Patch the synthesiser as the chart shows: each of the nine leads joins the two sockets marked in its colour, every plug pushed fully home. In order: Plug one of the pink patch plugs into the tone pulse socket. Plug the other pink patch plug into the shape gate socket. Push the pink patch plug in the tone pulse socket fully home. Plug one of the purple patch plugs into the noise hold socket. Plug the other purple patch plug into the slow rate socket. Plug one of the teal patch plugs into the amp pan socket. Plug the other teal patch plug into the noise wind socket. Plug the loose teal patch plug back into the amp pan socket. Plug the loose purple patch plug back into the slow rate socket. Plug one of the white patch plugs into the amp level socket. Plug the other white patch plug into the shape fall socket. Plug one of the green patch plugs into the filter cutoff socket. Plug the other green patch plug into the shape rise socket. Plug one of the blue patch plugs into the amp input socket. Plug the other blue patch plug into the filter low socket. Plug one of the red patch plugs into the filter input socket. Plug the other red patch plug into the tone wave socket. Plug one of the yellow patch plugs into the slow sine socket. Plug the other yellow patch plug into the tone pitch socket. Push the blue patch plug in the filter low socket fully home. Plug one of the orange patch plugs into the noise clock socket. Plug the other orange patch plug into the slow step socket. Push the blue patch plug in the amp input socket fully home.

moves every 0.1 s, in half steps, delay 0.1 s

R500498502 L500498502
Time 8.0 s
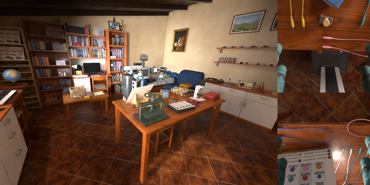C519 R507613717500600500581500558112t519434631i519566631m481566631r481434631e434570733 L599622744500600500419500442112t519566631i519434631m481434631r481566631e624577816

R500494502 L501496504
R501484504e502484500 L501486504e500486498
R501470504e502470500 L501470504e500472498
R499454504e502456500 L500452502e500456498
R499440502e504446499 L499438502e498448499
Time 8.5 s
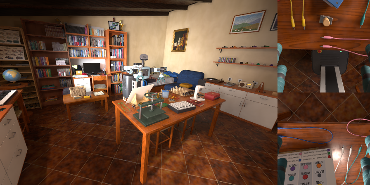C519 R507611717500600500581500558112t519434631i519566631m481566631r481434631e434568733 L599620744500600500419500442112t519566631i519434631m481434631r481566631e624575816

R499436502e504444499 L499436502e498444499
R500442502e504446499 L499444504e500448498
R501448504e503448497 L501448504e500450498
R501446504e503446497 L500446502e500448498
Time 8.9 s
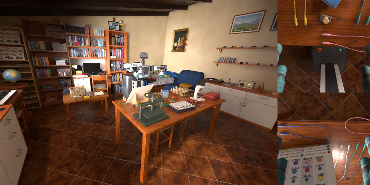C519 R507601717500600500581500558112t519434631i519566631m481566631r481434631e434560733 L599610744500600500419500442112t519566631i519434631m481434631r481566631e623566816

R501444504e502442500 L500444502e500446498
R500444502e502444500 L500446502e500446498
R500444502e502444500 L501446504e500448498
R500446502e502446500 L501446504e500448498
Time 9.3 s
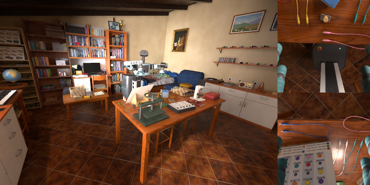C519 R507592717500600500581500558112t519434631i519566631m481566631r481434631e434550733 L599601744500600500419500442112t519566631i519434631m481434631r481566631e623557816

R501448504e502448500 L501448504e500448498
R501450504e502450500 L501452504e500450498
R499454504e501452498 L500454502e500454498
R499462504e500452498 L500460502e500456498
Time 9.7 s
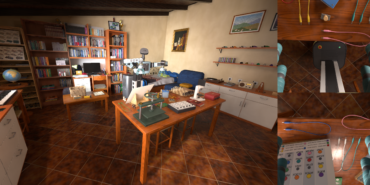C519 R507583717500600500581500558112t519434631i519566631m481566631r481434631e434542733 L599592744500600500419500442112t519566631i519434631m481434631r481566631e623548816

R499474504 L499474502e499470496
R500488502
hold
hold
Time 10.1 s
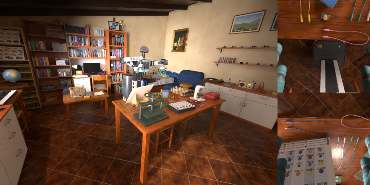C519 R507578717500600500581500558112t519434631i519566631m481566631r481434631e433536733 L599587744500600500419500442112t519566631i519434631m481434631r481566631e624542816

hold
L501498504
hold
R501496498496504499500 L501498506500492502500t500492500i500508500m500508500r500492500
R505494478486520493500 L503496514501470506500t500488500i500512500m500512500r500488500
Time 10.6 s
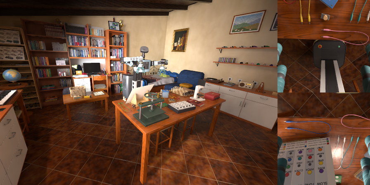C519 R507578717500600500581500558112t519434631i519566631m481566631r481434631e434536733 L599587744500600500419500442112t519566631i519434631m481434631r481566631e624542816

R511490458475536490500 L505494519502446510500t500489500i500512500m500512500r500488500
R516488445468546485500 L504492526505430513500t500489500i500511500m500511500r500489500
R515486443466548486500 L505492528506424515500t500489500i500511500m500511500r500489500
R515488449470542487500 L505492530506424515500t500489500i500511500m500511500r500489500
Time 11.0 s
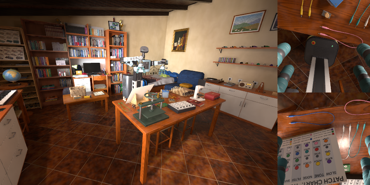C519 R509577711504599489590501544112t519434631i519566631m481566631r481434631e433536733 L599586746495600501436498424089t519552631i519447631m481447631r481553631e625542818

R510492463477532489500 L505492530506424515500t500489500i500511500m500511500r500489500
R508494480 L505492528506424515500t500489500i500511500m500511500r500489500
R503496493493508496500 L505492528506422515500t500490500i500511500m500511500r500489500
L505492528506422515500t500495500i500504500m500504500r500496500
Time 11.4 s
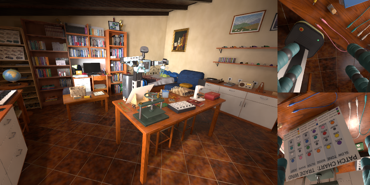C519 R511576703507596475597500525112t519434631i519566631m481566631r481434631e434536733 L600585751486599500476496403062t519538631i519460631m481460631r481540631e629543824

L505492530504422516500t500497500i500505500m500505500r500495500
L505494530500424516500t500495499i500507499m500507499r500493499
L505494530497424515500t500499500i500501500m500501500r500499500e520496559
L505494530493424514500i500501500m500501500r500499500e520496565
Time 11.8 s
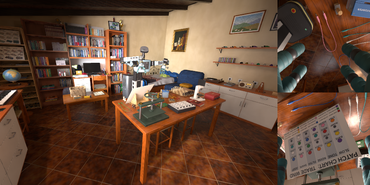C519 R511576702507596473597500524112t519434631i519566631m481566631r481434631e433536733 L600584755479598493521498402048t519532631i519467631m481467631r481533631e632544832

L503492530491422513500e519500570
L501492531488422511500t500501500e517506570
L503492530488424511500e512502567
L503492530490424511500
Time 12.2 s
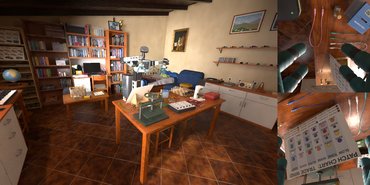C519 R511575703507596473597500524112t519434631i519566631m481566631r481434631e433536733 L601583759479595478562496422048t519532631i519468631m481468631r481532631e635544843

L503492530491424513500
L501492529489422513500
L501494529488426511500
L500494525490438509500
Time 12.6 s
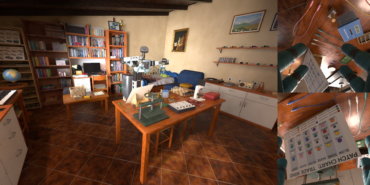C519 R511576703507596473597500524112t519434631i519566631m481566631r481434631e433536733 L602582764486592464590497457048t519532631i519468631m481468631r481532631e637544854

L500496518494454508500
L498498511497474505500
hold
hold
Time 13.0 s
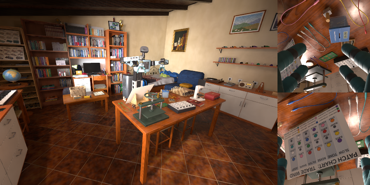C519 R511575703507596473597500524112t519434631i519566631m481566631r481434631e433536733 L602581767494590456599500486048t519532631i519468631m481468631r481532631e637544859

hold
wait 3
L499498504
R497498505
hold
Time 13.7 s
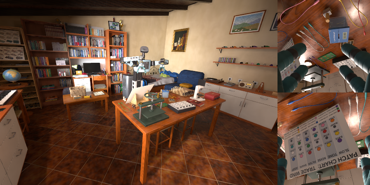C519 R511576703507596473597500524112t519434631i519566631m481566631r481434631e433536733 L602581767494590456599500487048t519532631i519468631m481468631r481532631e637544859

hold
L499498502
hold
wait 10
R515524513503474503500t500508500i500492500m500492500r500508500
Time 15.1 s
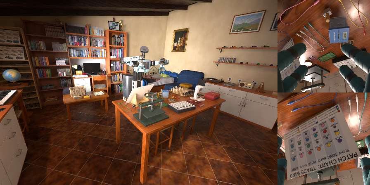C519 R511575703507596473597500524112t519434631i519566631m481566631r481434631e433536733 L602581767494590456599500487048t519532631i519468631m481468631r481532631e637544860

R532550523508450506500t500512500i500488500m500488500r500512500
R545570533510430508500t500511500i500489500m500489500r500511500e523496486
R548576536513422509500t500511499i500490499m500489499r500511499
R548576538512420507500t500511499i500489499m500489499r500511499
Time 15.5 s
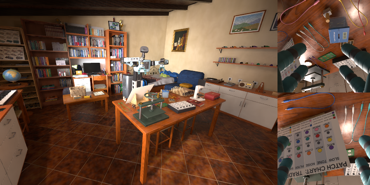C519 R515582706509597478589501545094t519445631i519556632m481556632r481444632e435536732 L602581767494590456599500487048t519532631i519468631m481468631r481532631e637544860

R548576538513420509500t500511494i500489496m500489496r500511496
R548576538511420510500t500514486i500488489m500488488r500512488
R550576536509420510500t500516483i500482482m500483482r500517482
R550576536507420511500t500513486i500485484m500485484r500515484
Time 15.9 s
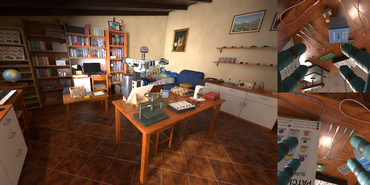C519 R523595712510599490560502580066t519460625i519542628m481542627r481458627e442536728 L602581767494590456599500487048t519532631i519468631m481468631r481532631e637544860

R550576537505420511500t500509490i500489488m500489488r500511488e577500471
R550576537503420514500t500508495i500492493m500491493r500509493e586498473
R548578538501422514500t500509498i500492496m500492496r500508496
R540586532500434510500t500504499i500492498m500492498r500508498
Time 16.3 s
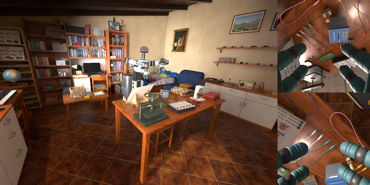C519 R532608718506600498517501598035t519475610i519526611m481526611r481474611e454536723 L602581767494590456599500487048t519532631i519468631m481468631r481532631e637544860

R531596526502450508500t500504500i500497499
R518608514501470504500t500502499i500497498m500497498r500503498
R508616508t500506497i500492495m500493496r500507496e549546488
R501622504t500502499i500496499m500497499r500503499e539552491
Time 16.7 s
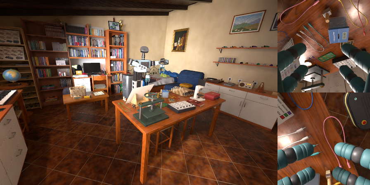C519 R538624722499600500485500599022t519482609i519520609m481519609r481481609e467540720 L602581767494590456599500487048t519532631i519468631m481468631r481532631e637544860

R498620500t500499501i500500501m500501501r500499501e529558493
R498604500e521564495
R498582500m500502502r500498502e515558501
R498550500i500501501e504536499
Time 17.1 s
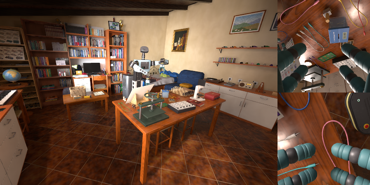C519 R538644722499600500483500599018t519483609i519517608m481517608r481483608e473550718 L602581767494590456599500487048t519532631i519468631m481468631r481532631e637544860

Re502518500 Le500496498
hold
hold
hold
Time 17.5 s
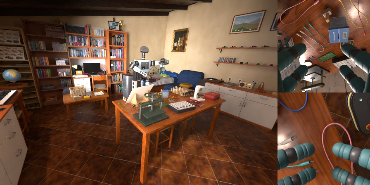C519 R538650722500600500483500599020t519482609i519518609m481518609r481482609e473554718 L602581767494590456599500487048t519532631i519468631m481468631r481532631e636544860

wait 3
R498500500
hold
hold
R511536504
R524572505
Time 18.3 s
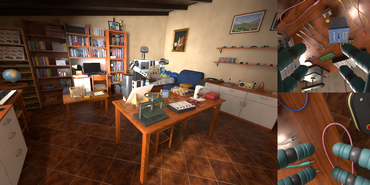C519 R538650722500600500483500599020t519482609i519518609m481518609r481482609e473554718 L602581767494590456599500487048t519532631i519468631m481468631r481532631e636544860

R530598505
R530600505500498498500e561562514
R519590504500498498500e547554516
R509578504e539548515
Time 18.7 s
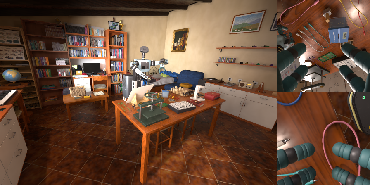C519 R542664722499600500483500599020t519482609i519518609m481518609r481482609e481563720 L602581767494590456599500487048t519532631i519468631m481468631r481532631e636544860

R500566502
R498558500
R498544500
R498530500
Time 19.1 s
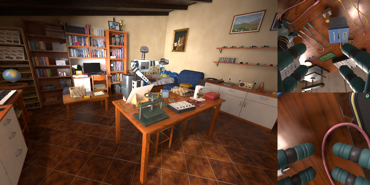C519 R544676723499600500482500598020t519482609i519518609m481518609r481482609e487570722 L602581767494590456599500487048t519532631i519468631m481468631r481532631e636544860

hold
hold
hold
hold
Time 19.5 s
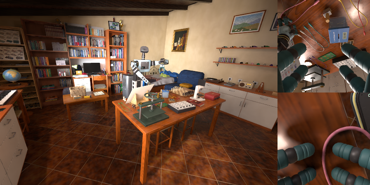C519 R544680722500600500482500598020t519482609i519518609m481518609r481482609e488572723 L602581767494590456599500487048t519532631i519468631m481468631r481532631e636544860

Rt500505500i500495500m500495500r500505500
hold
Rt500505500
Rt500504501i500496501m500496501r500504501
Rt500504501i500496501m500496501r500504501
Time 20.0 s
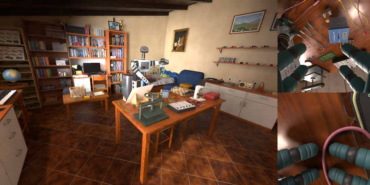C519 R544680722500600500482500598010t519487608i519514608m481513608r481487608e488573723 L602581767494590456599500487048t519532631i519468631m481468631r481532631e636544860

Rt500504501i500496501m500496501r500504501
Rt500505500i500495500m500495500r500505500
Rt500505500i500495500m500495500r500505500
Rt500505500i500495500m500495500r500505500
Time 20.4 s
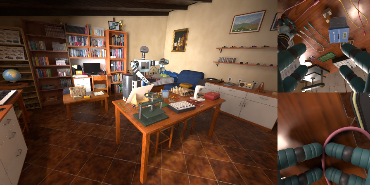C519 R544680722500600500482500598000t519492609i519509609m481509609r481491609e488573723 L602581767494590456599500487048t519532631i519468631m481468631r481532631e636544860

Rt500505500i500495500m500495500r500505500
Rt500505500i500495500m500495500r500505500
Rt500501499i500499499m500496499r500506499
Rt500503497i500496497m500496497r500504497
